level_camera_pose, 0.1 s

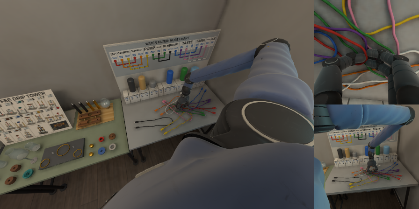R 240 886 653, 0 100 0, -92 0 -39, 0, tips 0 -13 161, 15 9 162, -15 8 162. Base. Head -34 52. Camera 902, 0 79 62, 100 0 0
R560722413500600500408500461000t500500500i500500500m500500500 B500500500 E500500

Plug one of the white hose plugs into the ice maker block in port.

Rt500514491i500488493m500489493
